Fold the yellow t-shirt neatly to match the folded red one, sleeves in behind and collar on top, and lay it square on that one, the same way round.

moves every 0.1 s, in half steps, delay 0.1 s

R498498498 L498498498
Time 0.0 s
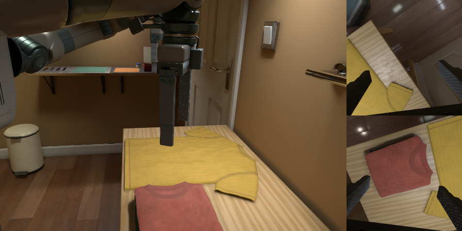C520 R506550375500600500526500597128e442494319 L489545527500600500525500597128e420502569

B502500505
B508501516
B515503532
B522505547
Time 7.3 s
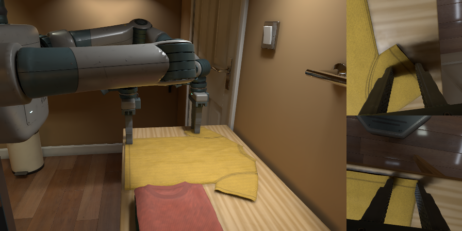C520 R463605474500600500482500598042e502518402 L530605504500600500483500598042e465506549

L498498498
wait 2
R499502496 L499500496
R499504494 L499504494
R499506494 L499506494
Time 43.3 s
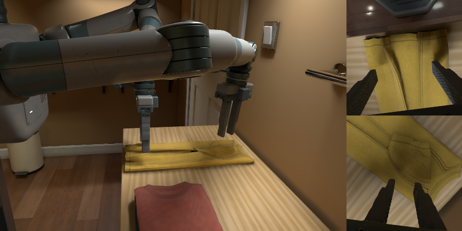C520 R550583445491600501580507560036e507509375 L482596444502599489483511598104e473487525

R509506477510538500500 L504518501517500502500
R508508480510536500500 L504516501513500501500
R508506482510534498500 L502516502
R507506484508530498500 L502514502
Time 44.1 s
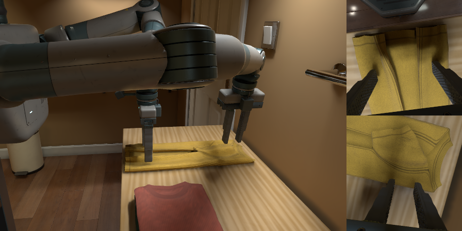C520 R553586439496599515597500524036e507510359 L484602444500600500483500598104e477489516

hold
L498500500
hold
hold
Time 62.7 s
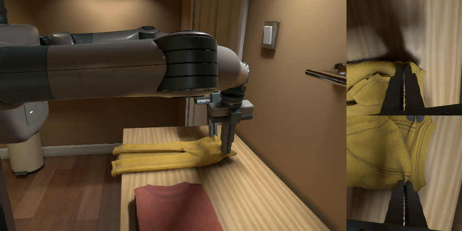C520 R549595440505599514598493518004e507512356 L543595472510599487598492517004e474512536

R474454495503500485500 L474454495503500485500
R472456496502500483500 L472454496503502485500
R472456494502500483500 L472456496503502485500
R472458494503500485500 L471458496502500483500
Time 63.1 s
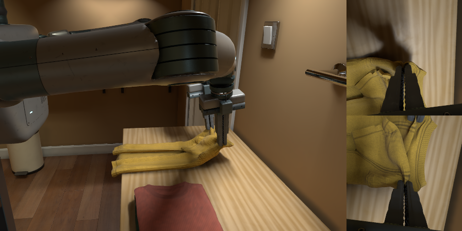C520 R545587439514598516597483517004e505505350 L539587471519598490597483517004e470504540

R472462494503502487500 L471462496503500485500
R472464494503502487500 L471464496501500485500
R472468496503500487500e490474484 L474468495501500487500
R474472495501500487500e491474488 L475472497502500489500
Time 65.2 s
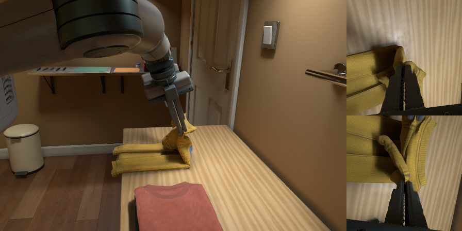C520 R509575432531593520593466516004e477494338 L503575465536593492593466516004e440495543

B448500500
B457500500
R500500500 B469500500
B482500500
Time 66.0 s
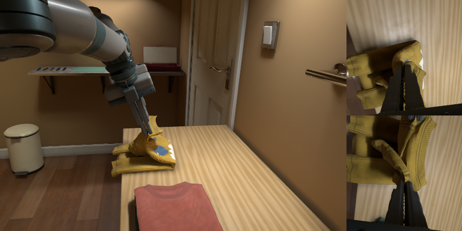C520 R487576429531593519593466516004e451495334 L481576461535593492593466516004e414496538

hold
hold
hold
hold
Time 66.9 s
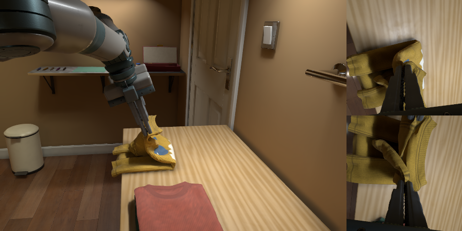C520 R486576429531593519593466516004e450495334 L480576461535593492593466516004e413495538

R489512496502500491500 L487512499500500492500
R487514497502500491500 L485514497502500489500
R483518496502500489500 L483516498502500489500
R481518496504498489500 L483518496501500487500
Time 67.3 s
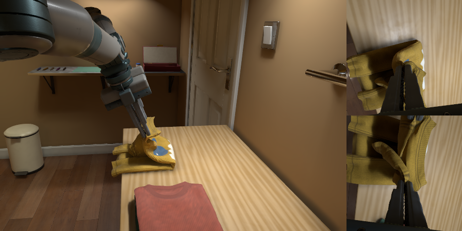C520 R484578428534592521591462516003e450496332 L479578461539592492591462516004e413496539

R479520496503498487500 L481520496501500487500
R479522496503498487500 L479522496501502485500
R479524496503500485500 L476522495501502485500
R479524496505500485500 L477524497501500485500
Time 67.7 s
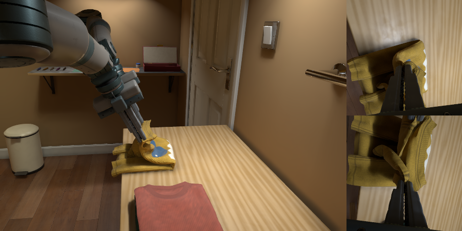C520 R481581428541588523588455516003e451498331 L476581460546589493588455515004e413499540

R477526497505500485500 L477526497503500485500
R476528495505498485500 L477528497502500483500
R476528495504498483500 L476528495502502483500
R476526495504498483500e507532503 L476528495502500483500
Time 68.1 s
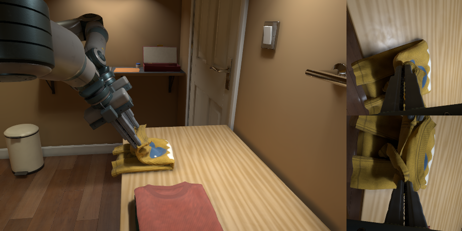C520 R478586427549584525583447515003e452503330 L472586460554584494584447514004e413503541

R477526497505500485500 L476526495500500484500
R477526497505500485500 L476526495500500484500
R477526497505500485500 L479524496500502484500
R479524496503498485500 L479524496503502485500e509538494
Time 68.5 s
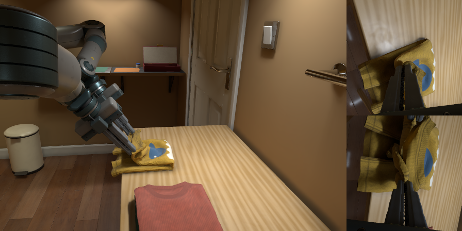C520 R474591426556578528578439513003e453509330 L468591459562578494578439514004e414510542

R481524496503498485500 L481524498503500485500e509536496
R483522498503498487500 L481522498501500487500e508532492
R485520497504500489500 L483520498501500487500e507532496
R485518497502500489500 L485518497502500489500e507536494
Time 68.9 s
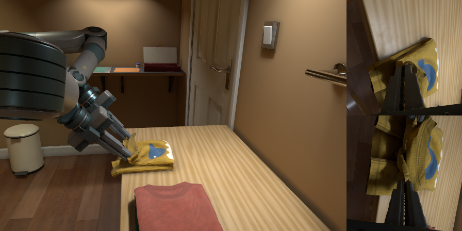C520 R471596426563572530572432513003e454516331 L465596458569572495572432513004e416516541

R487514497502500489500 L487514497502500489500e507530494
R487512499502500491500 L489512498e504524499
L492508500501500496500
hold
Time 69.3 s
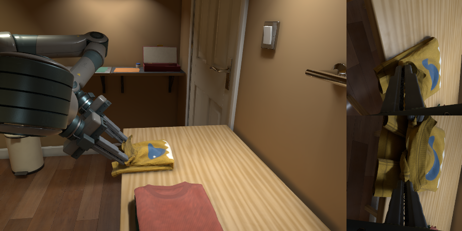C520 R469599425567567531568427512003e455522333 L463599458573568495568428512004e417522540

R498500498
L498498498
hold
hold
hold
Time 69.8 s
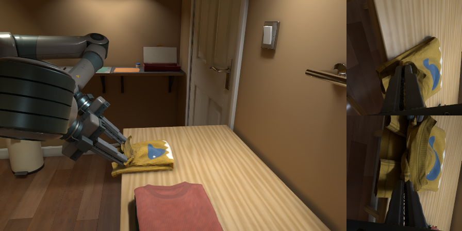C520 R468599425567567531567427512003e455523333 L462599458574567495567427512004e417523540

hold
R500498498
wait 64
R499498496 L497498497
R498498492 L499498494
R500496492 L499496496
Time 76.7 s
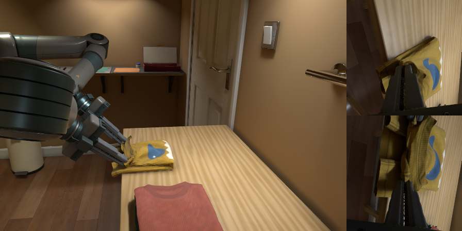C520 R468599425567567531567427512003e455523332 L462599458574567495567427512004e417523539

R503494495500500500529 L503494497500500498528
R510486500 L511484502
R517476504500500500540 L517476502500500500540
R519470504500500500532 L521470504500500500532
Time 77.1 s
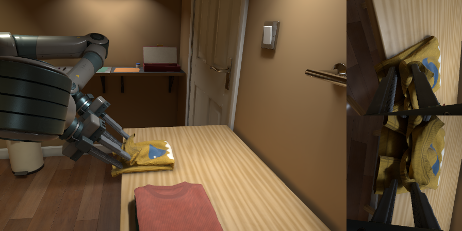C520 R469599424567567531567427512032e454522331 L463599457574567495567427512032e417523539

R519470502e496470493 L519470504
R508474500e497474497 L509474504
R498480498500500500509 L498480502500500500509
R489480496 L488482501
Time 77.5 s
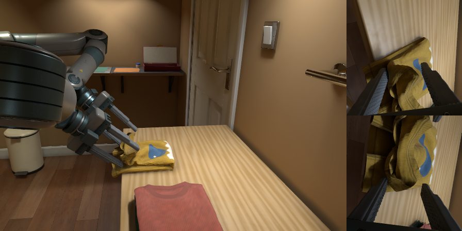C520 R472594425567567531567427512064e454517330 L467594458574567495567427512064e416518540

R484478493500500500511 L484478500500500500512
R482474492 L480472500
R479468490500500500516 L476468501500500500515e495474503
R475464489 L472464502e493470506
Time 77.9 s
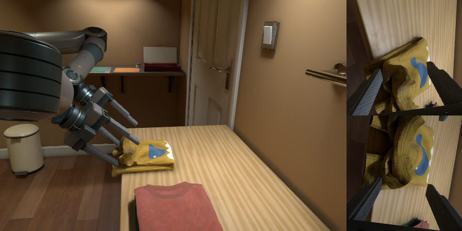C520 R470590424567567531567427512084e453514329 L464590458574567495567427512085e416516541

R475462487 L471462500e494472501
R479472490 L480472500e496482499
hold
L496494501
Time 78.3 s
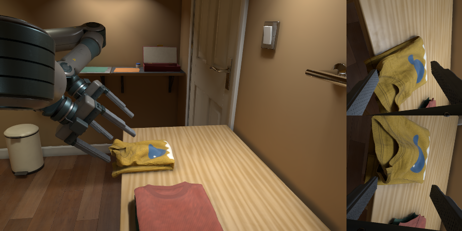C520 R467585422567567531567427512100e452510328 L460584459574567495567427512100e415511541

L498498500
hold
hold
hold
hold
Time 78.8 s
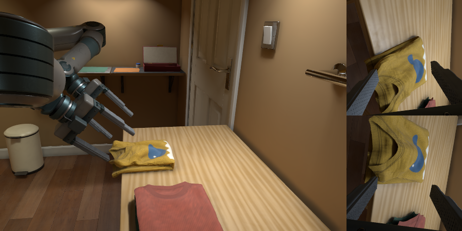C520 R466584422567567531567427512100e452510328 L460584459574567495567427512100e415510541

R496498501
hold
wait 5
B499500500
B490500500
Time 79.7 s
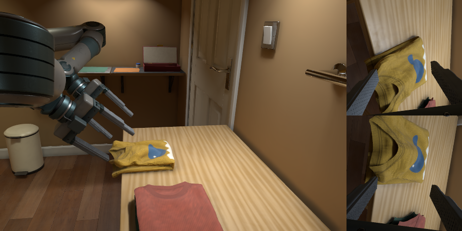C520 R466584422567567531567427512100e452510328 L460584459574567495567427512100e415510541

R498498500 B475500500
B461500500
B454500500
B456500500
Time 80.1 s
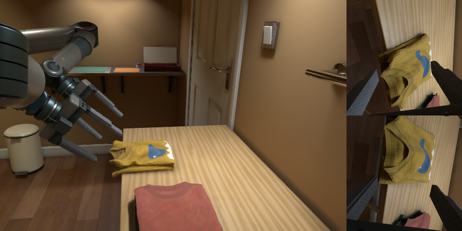C520 R454584420567567531567427512100e443510327 L448584457574567495567427512100e405510540

B467500500
B484500500
hold
R506504501500500500500
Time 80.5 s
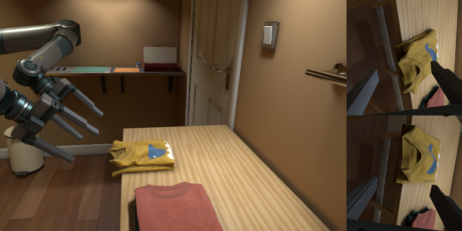C520 R442584418568567531567427512100e428510324 L435584454574567495567427512100e391511537

hold
hold
hold
hold
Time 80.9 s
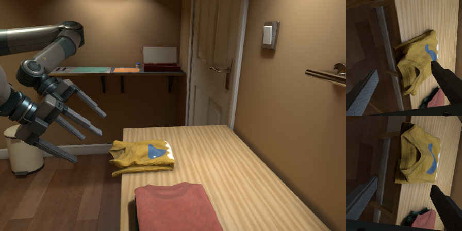C520 R443584418568567531567427512100e429510324 L436584455574567495567427512100e391510537

hold
hold
hold
hold
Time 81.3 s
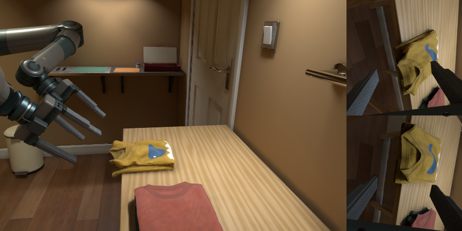C520 R443584418568567531567427512100e429510324 L436584455574567495567427512100e391511537

R498500500 L498500498
R498510500e500512498 L498510500e500512500
R498526500e500528498 L498526500e498528502
R498544498e500546498 L498544500e498546502
R498556498e500560498 L498556500e500560502
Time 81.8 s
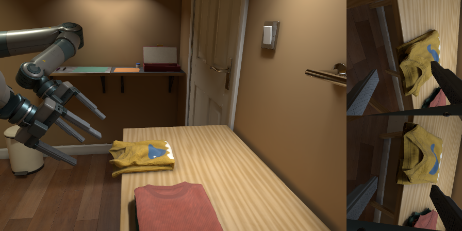C520 R443587418567567531567427512100e429512324 L436587455574567495567427512100e391512537

R498562498e502566500 L500562498e502566500
R498558500e502562500 L498558498e502562500
R500552500e500556500 L498552498e500556500
R498548500e500552498 L498550500e498552502
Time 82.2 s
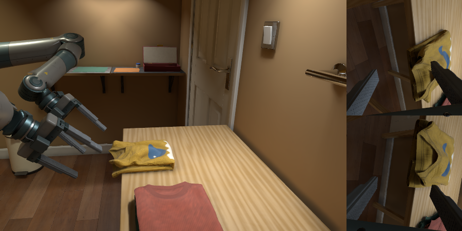C520 R443598418568567531567427512100e429523324 L436598455574567495567427512100e392523537

R498550500e500554498 L498550500e498554502
R498544500e500548498 L498544500e498548502
R498532500e498536498 L498532498e498536500
hold
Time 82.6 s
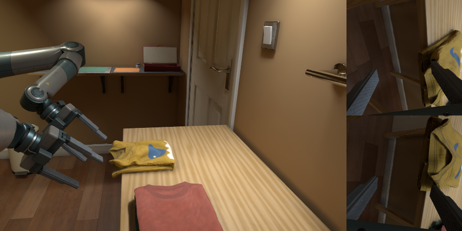C520 R443607418568567531567427512100e429532324 L436607455574567495567427512100e391532537

hold
hold
hold
L500500500
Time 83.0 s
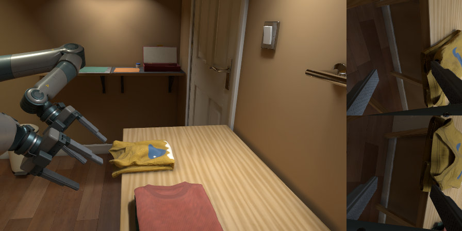C520 R443608418568567531567427512100e429534324 L436608455574567495567427512100e391534537

hold
R500498500500500498507 L500496500500500498508
R503494505501500496500 L506492499501500496500
R510490510501500494511 L512488497501500494510
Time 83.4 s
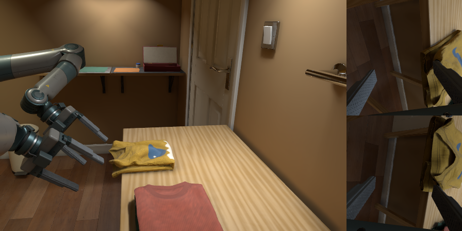C520 R443608418568566531567426512107e429534324 L437607455574567495567427512108e391534537

R517486513500502492500 L520486496502500491500
R524484515501502487500 L526486496501500487500
R528486516501502485500 L533488499503500485500
R534490515501500485500 L537490500503500485500
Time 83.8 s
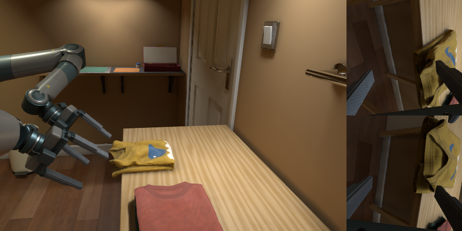C520 R446606420572562531563423511119e430534327 L440605454578563496563423511118e392534536

R538492514501500485500e504508509 L542492503503500485500
R541492511501500487500e502504508 L544492505501500487500
R543494511e500500502 L544494505502500491500
R545496511501500496500e499500496 L544496507
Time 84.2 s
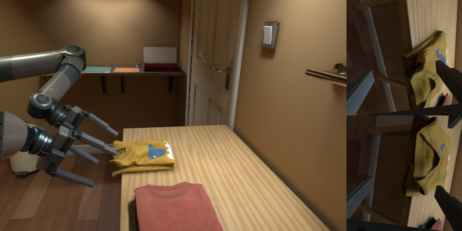C520 R453604423577556531556418510119e430535329 L448604455583556497556418510118e393536536

R545496509e498500498 L544498505
R544496507e497498497 L544498507
R543496507 L543498507
R541498507 L539498508
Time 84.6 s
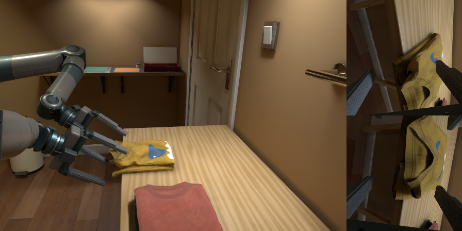C520 R461604425577555531555417510119e430535329 L456604456583555497555417509118e392536536

R536498506 L534496507
R532498505 L532496505e500496500
R526498505 L527498502e502496498
R519498502 L519498502e502498498
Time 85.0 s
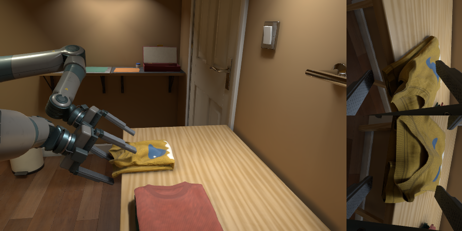C520 R468604426577555531555417510119e430534328 L463604457583555497555417509118e392536537

R511498502
hold
R500498500 L500498500
hold
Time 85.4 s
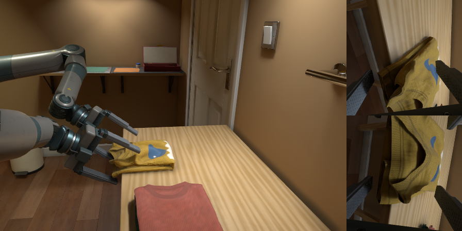C520 R470604426577555531555417510119e430534328 L465604458583555497555417509118e392535536

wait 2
R500496500 L500496500
R504496501500502498500 L502496500
R504492501 L504492499
R502492502500500500493 L502490500498500500494
R498488498500500500500 L498488500
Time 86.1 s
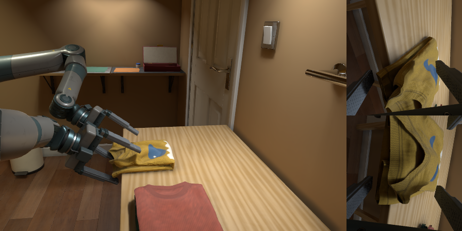C520 R471604427578555531555417510119e430534328 L465604458583555497555417509118e392535536

R494484499500500500492 L494486499500500500489
R490482500 L491482498
R489482498500500500490 L491482498500500498490
R491482498 L489482498
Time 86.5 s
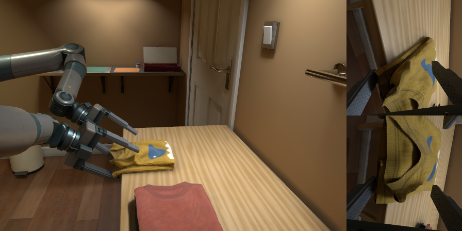C520 R470602427578555531555417510103e430533328 L465602458583555497555417510104e392534537

R491482498500500500489 L489484498500500500488
R491484498e498488500 L491484498
R491488498500500500488e498490502 L492488500500500500488
R491496498e500498500 L492494500
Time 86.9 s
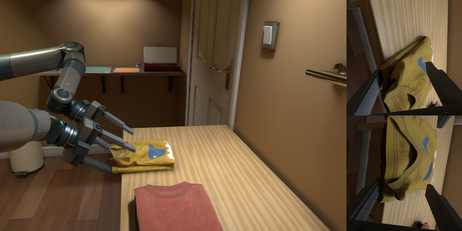C520 R469599426577555531555417510082e429531327 L464599457583555497555417510082e391532537

R489504498500500500487e501504504 L492502500500500500487
R489508498 L489508498
R487512499500500500486 L487512497500500500486
R487514499 L487514497
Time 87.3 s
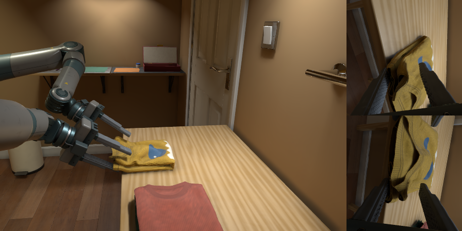C520 R468599426577555531555417510057e429530328 L462599457583555497555417510057e391532537

R487514499500500500486 L487514497500500500486
R489514498 L489514498
R489512498 L489512498e503506497
R491508498 L491508498
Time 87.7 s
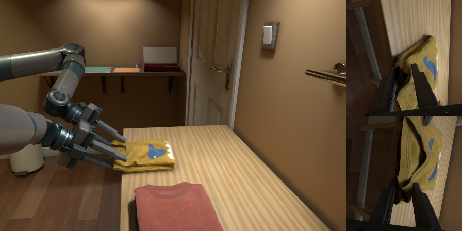C520 R466602426577555531555417510029e430533328 L460602457583555497555417510029e391534537

hold
hold
R498498498500500498490 L498498500500500500490
R498498500500500498490 L498498500500500500490
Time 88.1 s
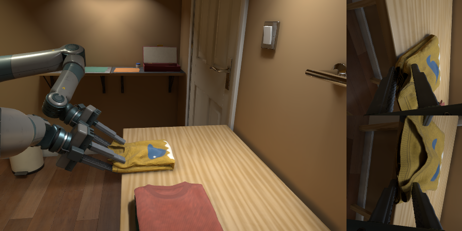C520 R465603426577555531555417510029e430534328 L460603457583555497555417510029e392535537

R498500500500500500496 L498498500500500500490
L498500498500500500497
hold
hold
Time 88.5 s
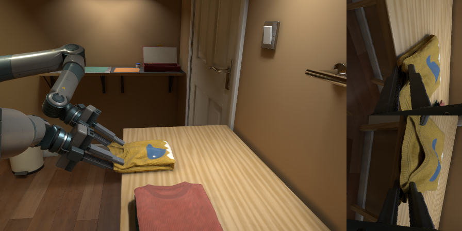C520 R465603426578555531555417510016e430534328 L459603457583555497555417510016e392535537

hold
R498498498500500500492 L498498500500500500492
R498498498500500500492 L498498500500500500492
L498498500500500500495
